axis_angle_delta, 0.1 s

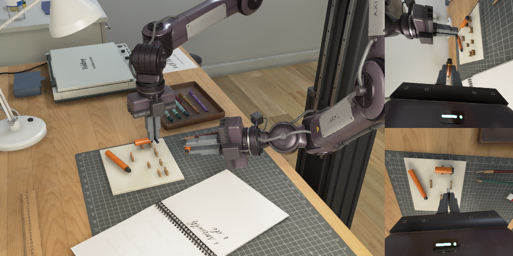R 356 -122 833, 0 1 -100, -99 -15 0, 5. L 297 14 872, 84 -49 -23, -19 11 -97, 10. Base. Camera 562 778 1432, -28 -80 -53, -95 33 0

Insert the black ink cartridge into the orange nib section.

right position: -1.0 0.6 1.7; rotation: 0.00 0.00 -1.00 22.5; gripper: 0.0
left position: 0.0 0.0 0.0; gripper: 0.0
base: 0.0 0.0 0.0
